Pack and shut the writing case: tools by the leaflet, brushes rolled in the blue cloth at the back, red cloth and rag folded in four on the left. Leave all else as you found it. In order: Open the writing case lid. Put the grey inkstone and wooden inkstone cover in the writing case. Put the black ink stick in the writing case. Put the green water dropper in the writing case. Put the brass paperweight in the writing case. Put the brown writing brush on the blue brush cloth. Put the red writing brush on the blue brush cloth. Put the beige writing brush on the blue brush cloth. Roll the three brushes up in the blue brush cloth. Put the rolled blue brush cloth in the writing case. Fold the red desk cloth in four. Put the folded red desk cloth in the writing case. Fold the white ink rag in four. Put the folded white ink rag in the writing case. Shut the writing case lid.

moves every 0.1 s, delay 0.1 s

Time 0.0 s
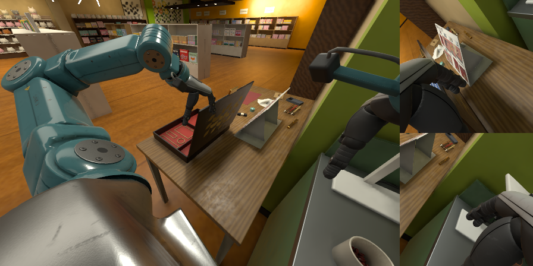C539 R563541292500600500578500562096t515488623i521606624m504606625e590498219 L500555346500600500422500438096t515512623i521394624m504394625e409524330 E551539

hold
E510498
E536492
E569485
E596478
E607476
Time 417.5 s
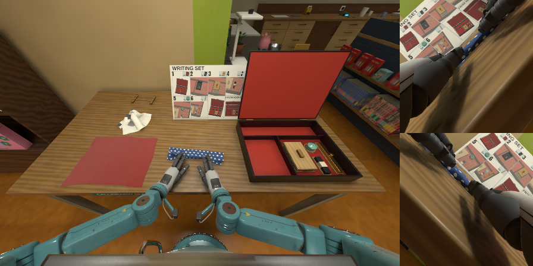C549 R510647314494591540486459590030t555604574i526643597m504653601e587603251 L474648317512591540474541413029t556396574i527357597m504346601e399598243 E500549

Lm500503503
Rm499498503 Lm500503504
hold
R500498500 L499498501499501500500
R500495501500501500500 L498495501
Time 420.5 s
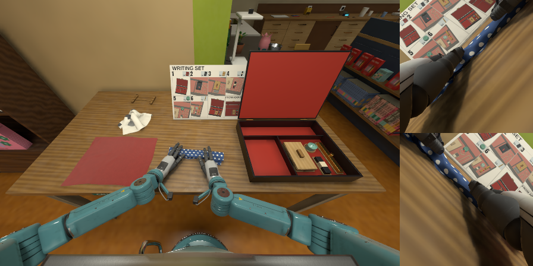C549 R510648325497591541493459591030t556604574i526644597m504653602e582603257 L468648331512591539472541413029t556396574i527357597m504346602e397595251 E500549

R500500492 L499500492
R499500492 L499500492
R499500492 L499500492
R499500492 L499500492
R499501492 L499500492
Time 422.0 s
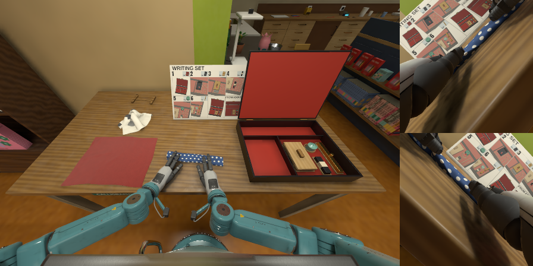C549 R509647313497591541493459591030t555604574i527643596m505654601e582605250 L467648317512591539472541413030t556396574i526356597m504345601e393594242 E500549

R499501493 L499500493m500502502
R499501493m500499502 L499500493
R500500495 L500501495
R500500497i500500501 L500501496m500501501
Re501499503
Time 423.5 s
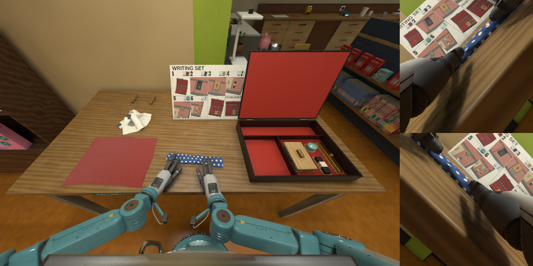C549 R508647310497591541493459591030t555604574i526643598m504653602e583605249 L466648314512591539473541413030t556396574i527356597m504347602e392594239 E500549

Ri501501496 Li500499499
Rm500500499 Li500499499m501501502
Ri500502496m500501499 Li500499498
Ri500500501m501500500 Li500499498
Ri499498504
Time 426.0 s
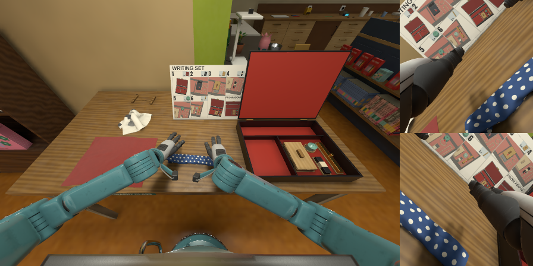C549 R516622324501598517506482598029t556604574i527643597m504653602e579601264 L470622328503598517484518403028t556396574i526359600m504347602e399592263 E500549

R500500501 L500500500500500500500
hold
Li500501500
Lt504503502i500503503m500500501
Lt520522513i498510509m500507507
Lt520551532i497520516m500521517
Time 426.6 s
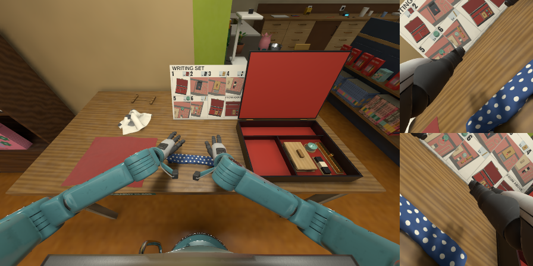C549 R517622324501598518506482598029t556604574i527643597m504653602e579601264 L470622329503598517484518403028t558398575i526363604m504347602e400591264 E500549

Lt496578544i496523515m500538521
Lt452591538i497522512m500536515
Lt445566521m500525507
Lt457537504m500512502
Lt480518497
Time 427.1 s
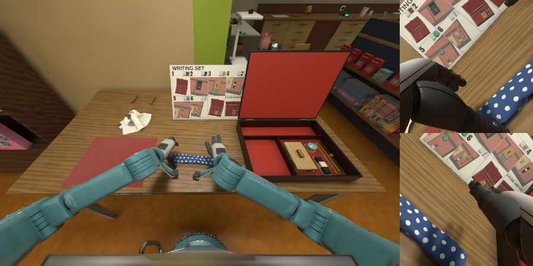C549 R517622324501598518506482598029t556604574i527643597m504653602e579601264 L470622329503598517484518403093t529500626i521394624m504391625e400591264 E500549

Lt491509497
Rt504498502i499498503m500500501
Rt520479513i498490511m500493507
Rt520450532i496478520m500481516 Lt499501500
Rt496422544i495470522m500465520
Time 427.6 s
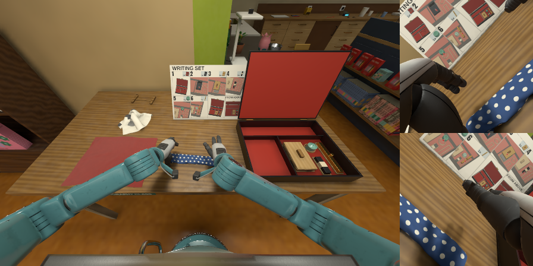C549 R517622324501598518506482598035t568593581i526638604m504649606e579601264 L470622329503598517484518403096t516512623i521394624m504394625e400591264 E500549

Rt452409538i497478514m500465516
Rt446434521i498482509m500476508
Rt457463504m500486502
Rt480482497
Rt490494498
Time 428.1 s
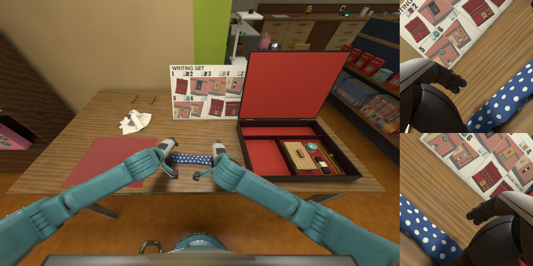C549 R517622324501598518506482598096t522495625i521606624m505608625e579601264 L470622329503598517484518403096t515512623i521394624m504394625e400591264 E500549

R499500501499500500500t496504499i500494501m500493500 L497498500t500494501i500506501m500506500
R496500502t498512500i500489501m499488500 L493496500500499500500t500489501i500511501m500512500
R493501504499501500500t499513500i500488500m499487500 L488493499t500488501i500512501m500512500
R492501505498501500500t500512500i500488500m500487500 L484492498501499500500t500487500i500512500m500512500
R490501505498501500500t500506500i500488500m500487500 L482491497501498500500t500487500i500511500m500512500
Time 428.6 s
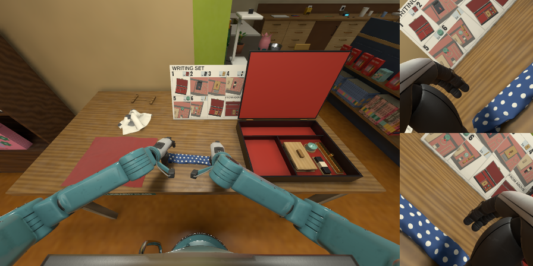C549 R515622325501599516507484598075t515503624i521593625m504594625e577601265 L467620329503598518485518403080t515501624i521407626m504406625e398590263 E500549

R489501505498501500500t500507500i500494500m500489500 L480490497501498500500t500487500i500511500m500512500
R489502506497501500500t500505500i500495500m500495500 L480490497501498500500t500487500i500511500m500512500
R489502506497501500500t500503500i500499500m500501500 L479491496501498500500t500488500i500511500m500512500
R489502505498501501500t500506500i500495500m500499500 L479492496501498500500t500490500i500512500m500512500
R489502505498501501500t499500500i500499500m500500501 L479492496501498500500t500492500i500506500m500505500e481484491
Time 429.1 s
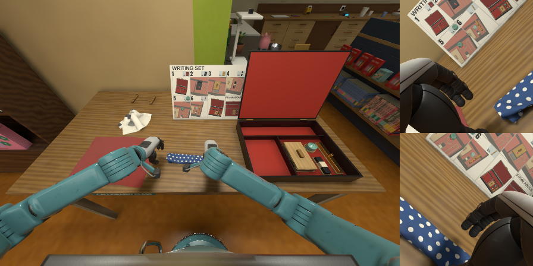C549 R509623328501599511509489599057t515511624i521584625m504584625e570601268 L456615327503598520488520403042t515482624i521424626m504424625e389585259 E500549

R489502505498501500500t500504500i500497500m500497500 L479493496501498500500t500498500i500505500m500504500
R488502504498500500500t500499500i500499500m500499500 L478493496t500498500m500502500
R488503503498500500500i500499500m500499500 L478493495501499500500t500498499i500504499
R488503504498500500500i500501500 L479493494502499500500t500499500i500501500
R489504504498500500500 L479494493502498500500i500499500
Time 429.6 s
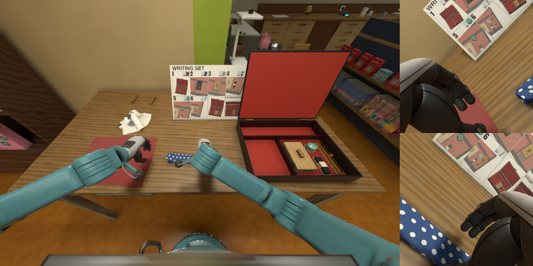C549 R503624330501600507510493599053t515513624i521581625m504582625e564600271 L444611325502598522491522403029t515476624i521432625m504430625e379576253 E500549

R489504504498500501500 L478494494
R488504503498500501500 L478495494501499500500i500499500
R488504503498500500500e491497506 L479495493501499500500
R489504502 L480496493501498500500
R490503502499500500500 L482497493
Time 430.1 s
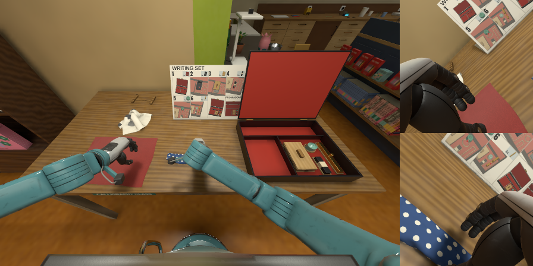C549 R497626332501600503510496599054t515513624i521582625m504582625e558599273 L433608321502597524494524403031t515476624i521431625m504430625e370564245 E500549

R492503502 L484497494501499500500
R494502502499500501500 L487498496
R496502501 L492499498
hold
hold
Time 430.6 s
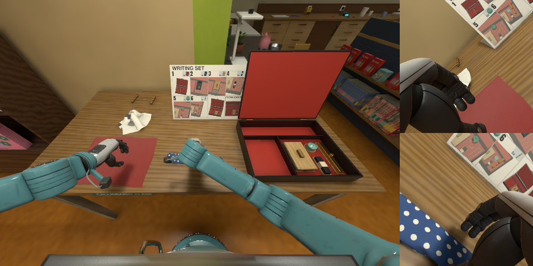C549 R493628333500600502510498600054t515513624i521582625m504582625e554598274 L426607319501597525495525403031t515476624i521431625m504430625e366552240 E500549

hold
R500502500
R499505500
R499507500
R498509500
R498510500
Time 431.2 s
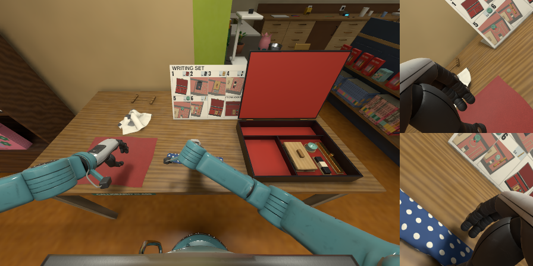C549 R493629333500600502510498600054t515513624i521582625m504582625e554598273 L427607319501597525495525403031t515476624i521431625m504430625e366552240 E500549

R498510500
R498508500
R499505500
R499503500
hold
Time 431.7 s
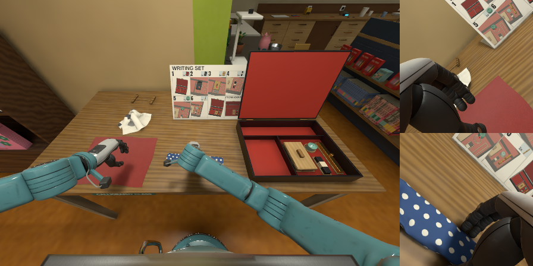C549 R492633333500600502510498600054t514513624i521582625m504582625e553599272 L427607319501597525495525403031t515476624i521431625m504430625e366552241 E500549

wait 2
Rt501506500i500494500m500494500
Rt501511500i500489500m500489500
Rt501512500i500488500m500488500
Rt501512500i500488500m500488500 L500500500
Rt501511500i500488500m500488500
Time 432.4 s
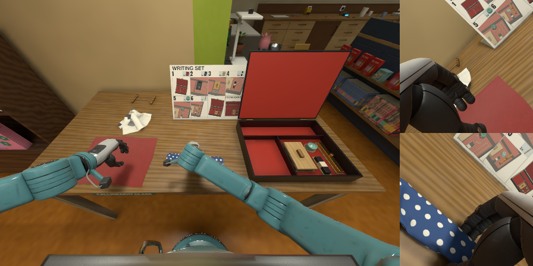C549 R492633333500600502510499600040t514517624i521572625m504572625e553599273 L427607319501597525495525403031t515476624i521431625m504430625e366552241 E500549

Rt501512500i500494500m500494500
R501503500500500499500t501505499i500496499m500497499
Rt502513497i500491497m500494497
Rt502517496i500488497m500493498
Rt502518496i499488497m500493498
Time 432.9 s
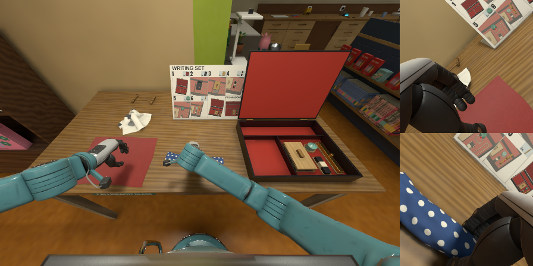C549 R492633333500600501509499600024t515524624i521563625m504563625e553599273 L427607319501597525495525403031t515476624i521431625m504430625e366552241 E500549

hold
hold
Rt501511497i500492498m500496499
hold
Rt501512497
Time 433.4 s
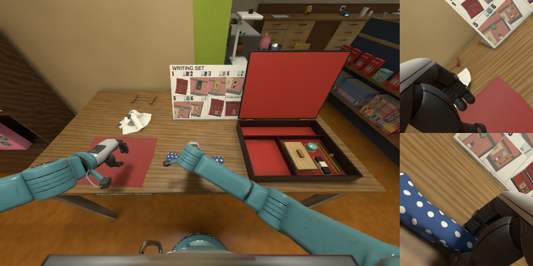C549 R492634333500600502509498600011t515531623i521557624m504558624e553599272 L427607319501597525495525403031t515476624i521431625m504430625e366552241 E500549

Rt501513497i499491497m501495499
Rt501512497i499492497
Rt501511497
Rt501509498i500493498m500496499
Rt501507498i500495498m500497499
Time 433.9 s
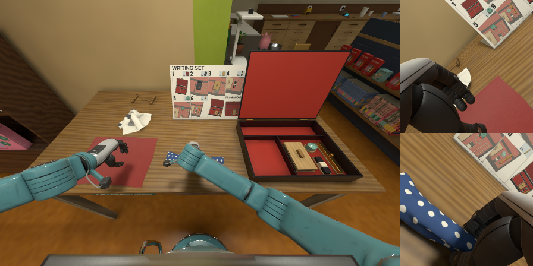C549 R492633333500600502510498600010t515531624i521556625m505557625e553599272 L427607319501597525495525403031t515476624i521431625m504430625e366552241 E500549

Rt500505499i500496499
Rt500504499m500498499
Rt500503500i500497500
Rt500502500i500498500m500498500
hold
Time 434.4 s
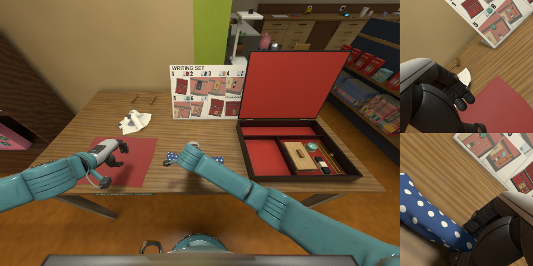C549 R492633333500600502510498600011t515531624i521557625m504557625e553599272 L427607319501597525495525403031t515476624i521431625m504430625e366552241 E500549

hold
Rt500502500
Rt500501500
hold
hold
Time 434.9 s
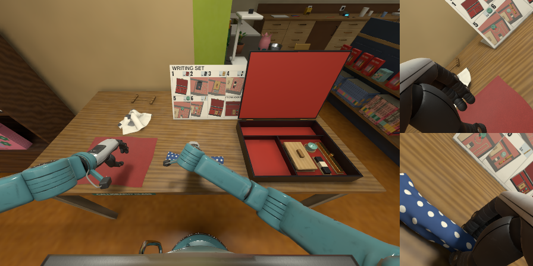C549 R492633333500600502510498600011t515531624i521557626m504557626e553599272 L427607319501597525495525403031t515476624i521431625m504430625e366552241 E500549

hold
hold
hold
hold
hold
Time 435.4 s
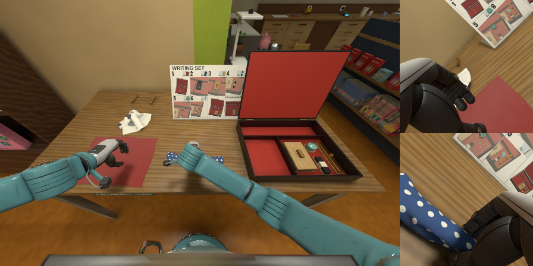C549 R492633333500600502510498600011t515531624i521557626m504557626e553599272 L427607319501597525495525403031t515476624i521431625m504430625e366552241 E500549

hold
hold
hold
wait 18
Rt500505499i500496499m500497499
Rt501510497i500492497m500495498
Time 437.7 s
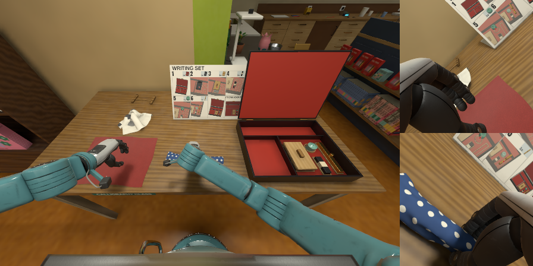C549 R492633333500600502510498600011t515531624i521557626m504557626e553599272 L427607319501597525495525403031t515476624i521431625m504430625e366552241 E500549

Rt501516495i499489496m500493497
Ri499488496
hold
hold
Rt501517495
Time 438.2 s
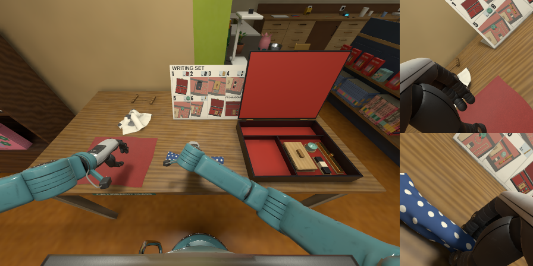C549 R492633333500600502510498600010t515531624i521556626m504556626e553599272 L427607319501597525495525403031t515476624i521431625m504430625e366552241 E500549

hold
hold
Ri499488495m500493497
hold
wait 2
R501501499
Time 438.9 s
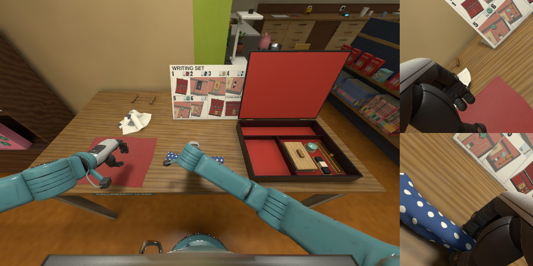C549 R492633333500600502510498600010t515531624i521555626m503556625e553599272 L427607319501597525495525403031t515476624i521431625m504430625e366552241 E500549

R501499499
R501497500
R500494500
R500492500
R499492500
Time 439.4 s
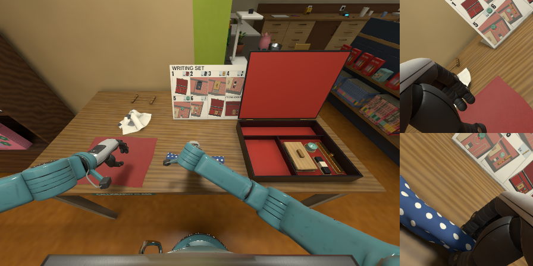C549 R492632333500600502510498600010t515530625i521555625m503555625e553598273 L427607319501597525495525403031t515476624i521431625m504430625e366552240 E500549

R500494501
R500496501
hold
hold
hold
R500498500
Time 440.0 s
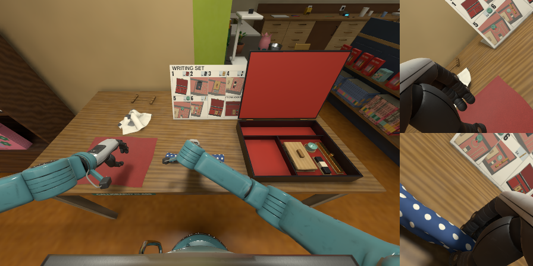C549 R492630333500600502510498600010t515530625i521555625m503555625e553598273 L427607319501597525495525403031t515476624i521431625m504430625e366552240 E500549

R500496500
R500494500
R500494500
R500493500
R500493500
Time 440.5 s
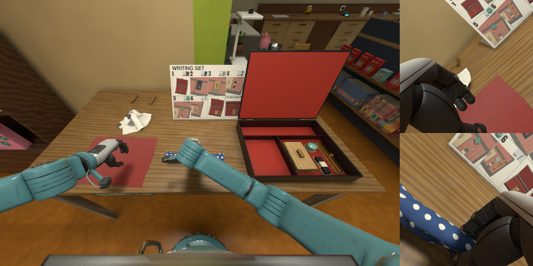C549 R492627333500600502510498600010t515530625i521555625m503555625e553598274 L427607319501597525495525403031t515476624i521431625m504430625e366552240 E500549

R500493500
R500493500
R500494500
R500496500
R500498500
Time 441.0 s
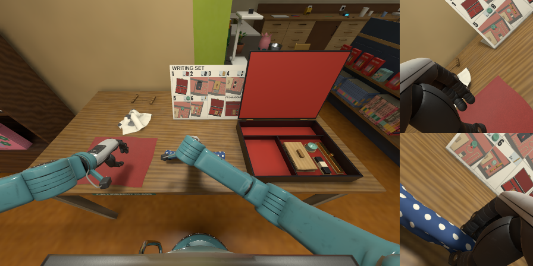C549 R492624333500600502510498600010t515530625i521555625m503555625e552597275 L427607319501597525495525403031t515476624i521431625m504430625e366552240 E500549

hold
hold
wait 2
R503494501
R507487503e506496506
R511481506501500500500e509494509
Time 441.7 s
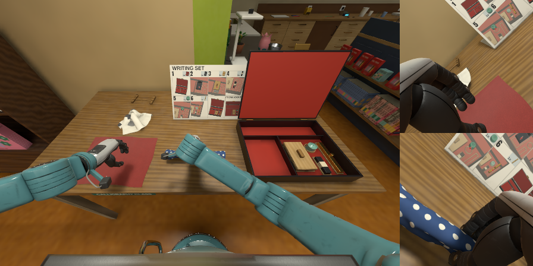C549 R493622333500600502509498600010t515530625i521555625m503555625e552597275 L427607319501597525495525403031t515476624i521431625m504430625e366552240 E500549

R514480507
R518482509501499500500
R524486510
R527491511501499500500
R529494512
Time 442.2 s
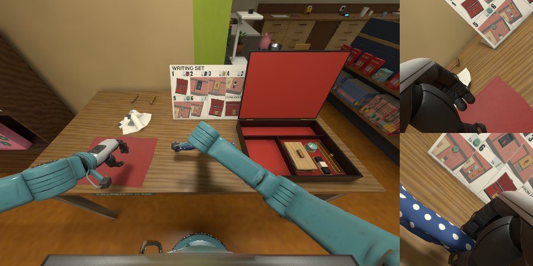C549 R503613338500600503509497600010t515530625i521555625m503555625e558594279 L427607319501597525495525403031t515476624i521431625m504430625e366552240 E500549

R529496512
R530497512501500500500
R530498511
R530498510
R529498511501499499500e524495499
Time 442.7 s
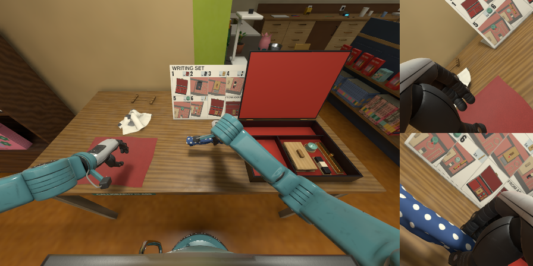C549 R518611344500600505508495600010t515530625i521555625m503555625e570594278 L427607319501597525495525403031t515476624i521431625m504430625e366552240 E500549

R529499511e524494499
R530499511
R530499510
R530499510501500500500
R530499511
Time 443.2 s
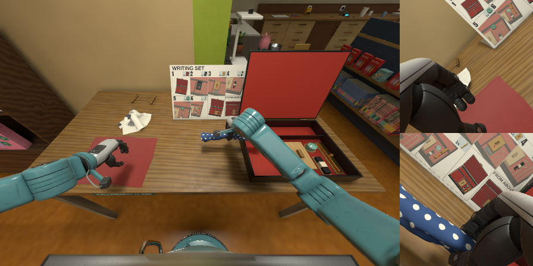C549 R534611349501600506507494600010t515530625i521555625m503555625e582591277 L427607319501597525495525403031t515476624i521431625m504430625e366552240 E500549

R530499511
R530500511501499500500
R530500511
R530500511
R530500511
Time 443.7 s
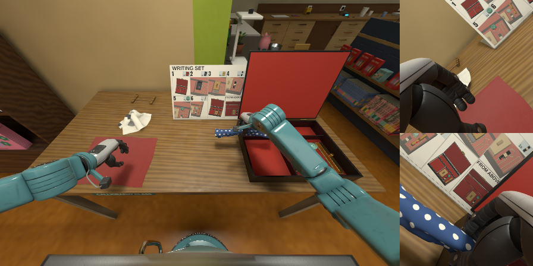C549 R550610355501600507506493600010t515530625i521555625m503555625e591589274 L427607319501597525495525403031t515476624i521431625m504430625e366552241 E500549

R530500510
R530500510500499500500
R530500510
R530500510
R530500510
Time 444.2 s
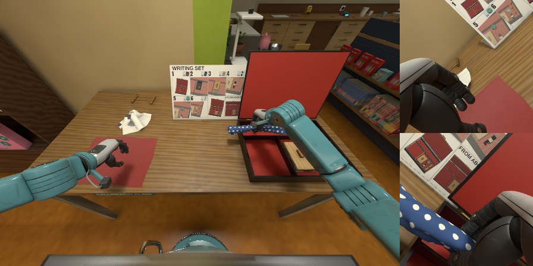C549 R566611361501600507505493600010t515530625i521555625m503555625e599585272 L427607319501597525495525403031t515476624i521431625m504430625e366552240 E500549

R530500510
R530500511
R530501511500499500500e511490500
R529502511e510490501
R529502512
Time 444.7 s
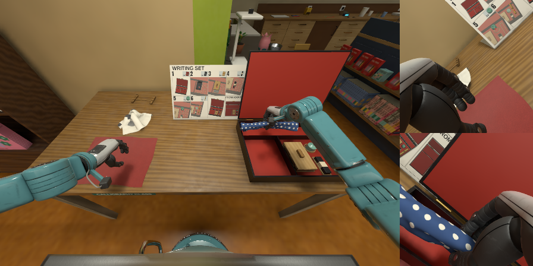C549 R582611366500600507504493600010t515530625i521555625m503555625e605581272 L427607319501597525495525403031t515476624i521431625m504430625e366552240 E500549

R528503513
R524507512
R519511510
R513513508
R508511506
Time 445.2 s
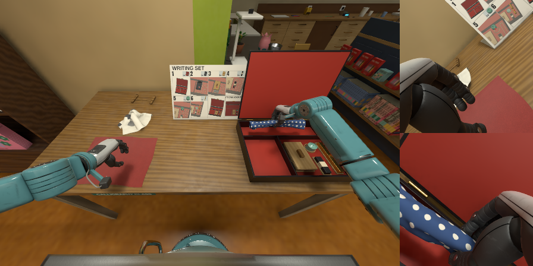C549 R595615372500600507504493600010t515530625i521555625m503555625e606578274 L427607319501597525495525403031t515476624i521431625m504430625e366552240 E500549

R504506503
R501502501
hold
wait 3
R500502500
R500505501500499500500
